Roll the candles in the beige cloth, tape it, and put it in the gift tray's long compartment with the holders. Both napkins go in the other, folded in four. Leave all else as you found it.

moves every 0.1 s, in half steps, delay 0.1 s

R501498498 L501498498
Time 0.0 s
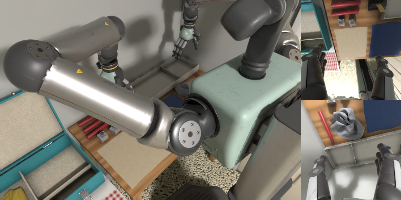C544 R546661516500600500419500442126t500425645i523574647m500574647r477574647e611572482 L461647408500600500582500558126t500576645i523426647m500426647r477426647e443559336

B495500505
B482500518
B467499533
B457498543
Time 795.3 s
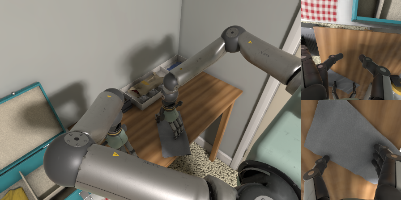C544 R515718426500600500574500433112t500434644i523564647m500564646r477564647e577603437 L460693377496600505429493571039t500530645i523398630m500473646r477397629e461590305

Ri500500499
hold
R501498499
Rr500500499
R501494499
R503488497500502500500i500500501
R504484499500504500500r500500501
R504484499500506500500
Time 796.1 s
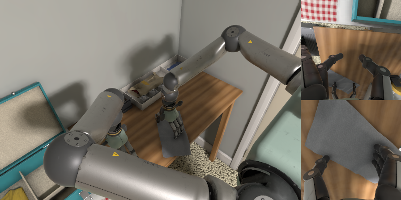C544 R515717426500600500574500433113t500434644i523564646m500564646r477564646e577602438 L460693377496600505429493571039t500530645i523398630m500473646r477397629e461590305

R504488496500512500500
R504494496500516500500r500499500
R505498493500522500500
R505498493500528500500
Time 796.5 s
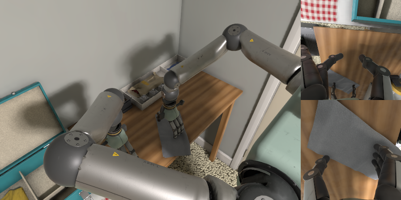C544 R516714425500600500568500427112t500434644i523564647m500564646r477564647e578602438 L460693377496600505429493571039t500530645i523398630m500473646r477397629e461590305

R506498492501532501500
R506498492501534501500
R506498492500536500500
R505498493500536500500
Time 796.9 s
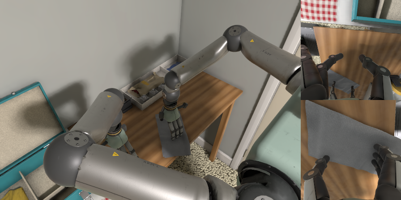C544 R516714424499600501552501415112t500434644i523564647m500564646r477564647e579604439 L460693377496600505429493571039t500530645i523398630m500473646r477397629e461590305

R505498493500534500500
R506498495500530500500e499504499
R506498495500524500500
R504498496500518500500
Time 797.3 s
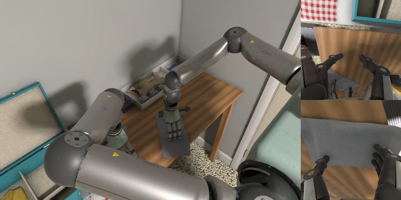C544 R517714422499600501525501403112t500434644i523564647m500564646r477564647e580605440 L460693377496600505429493571039t500530645i523398630m500473646r477397629e461590305

R503500497500512500500
R503506497500506500500
R503510497500504500500
R503512497500504500500
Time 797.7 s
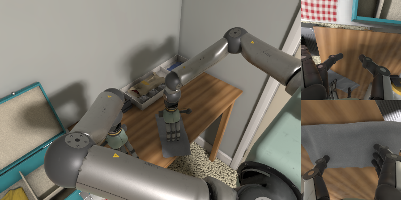C544 R518715422500600501516501401112t500434644i523564647m500564646r477564647e580606440 L460693377496600505429493571039t500530645i523398630m500473646r477397629e461590304

R504512499500504500500
R504510499
R503506500
hold
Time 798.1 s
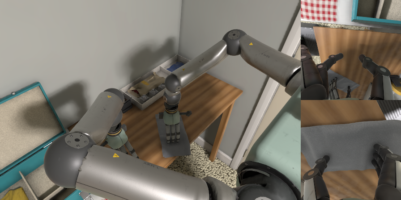C544 R518718421500600501513501401112t500434644i523564647m500564646r477564647e580608440 L460693377496600505429493571039t500530645i523398630m500473646r477397629e461590304

R501502501500494500500
R501502501501486499500
R501502504501480499500i500499500
R501500504501476501500
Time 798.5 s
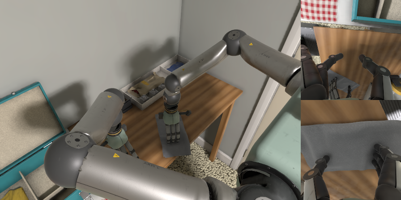C544 R518718422500600500517500402112t500434644i523565647m500564646r477564646e579608440 L460693377496600505429493571039t500530645i523398630m500473646r477397629e461590304

R501500504501474501500
R503500506503472500500
R503500503503474500500
R503502503500476500500
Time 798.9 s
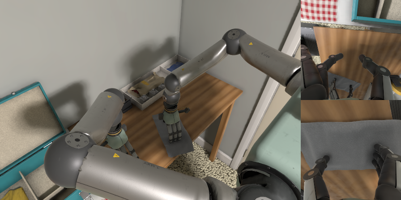C544 R517718423500600500536500407112t500434644i523565647m500564646r477565646e579607439 L460693377496600505429493571039t500530645i523398630m500473646r477397629e461590304

R504502502500478500500
R504500502503478500500
R504500502503478500500i500498500
R504500502501476501500
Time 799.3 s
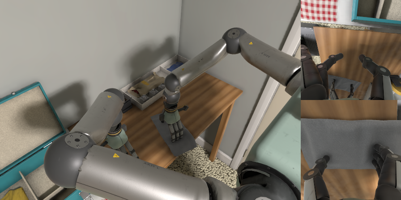C544 R517718423500600500551500414112t500434644i523565647m500564646r477565646e579606439 L460693377496600505429493571039t500530645i523398630m500473646r477397629e461590304

R506500500500476500500e493490495
R506500500500478500500
R503500500501480501500
R503500500501484501500i500501500
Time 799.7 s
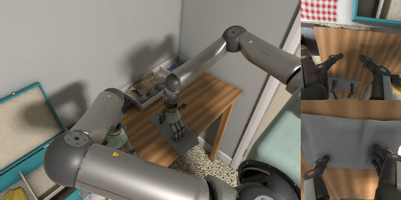C544 R518718424500600500565500424112t500434644i523563646m500564646r477564647e578603439 L460693377496600505429493571039t500530645i523398630m500473646r477397629e461590305

R503500500501488501500
R504500499500492500500
hold
R503500500
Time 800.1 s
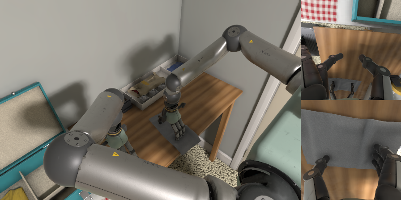C544 R518718424499600500571501430113t500434644i523564646m500564646r477564646e578603438 L460693377496600505429493571039t500530645i523398630m500473646r477397629e461590305

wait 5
R501500499t500499501i500501501m500501501r500500501
R500502500t500498501i500502501r500501501
R499502499500498500500m500501500
R499502499500496500500t500497500i500502500m500502500r500502500
R497502500500494500500t500497500i500502500m500502500r500503500
